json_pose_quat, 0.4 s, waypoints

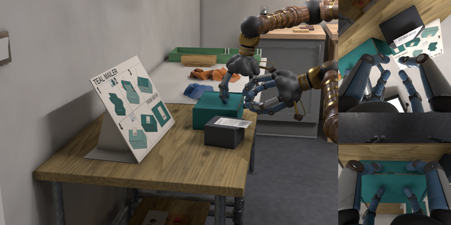R 706 -188 94, 18 0 -98, 70 70 13, 91, tips 0 -57 179, 56 0 179, 1 54 178, -56 -1 179. L 642 -14 142, 91 -12 -39, 1 96 -28, 42, tips 0 31 179, 32 0 179, 0 -31 179, -31 0 179. Base. Camera 556 1637 600, 21 -93 -29, -98 -22 -2
{"right": {"position": [0.706, -0.188, 0.094], "rotation": [0.083, 0.383, 0.919, 0.034], "gripper": 0.091, "thumb": [0.000, -0.057, 0.179], "index": [0.056, 0.000, 0.179], "middle": [0.001, 0.054, 0.178], "ring": [-0.056, -0.001, 0.179]}, "left": {"position": [0.642, -0.014, 0.142], "rotation": [0.538, -0.073, 0.831, -0.119], "gripper": 0.042, "thumb": [0.000, 0.031, 0.179], "index": [0.032, 0.000, 0.179], "middle": [0.000, -0.031, 0.179], "ring": [-0.031, 0.000, 0.179]}, "base": [0.000, 0.000, 0.000]}

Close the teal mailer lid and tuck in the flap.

{"right": {"position": [0.707, -0.189, 0.089], "rotation": [0.081, 0.384, 0.919, 0.033], "gripper": 0.096, "index": [0.056, 0.001, 0.179], "middle": [-0.001, 0.059, 0.179], "ring": [-0.056, 0.000, 0.179]}, "left": {"position": [0.620, 0.015, 0.131], "rotation": [0.521, 0.102, 0.847, -0.032], "index": [0.031, 0.000, 0.179], "middle": [0.000, -0.031, 0.178]}}
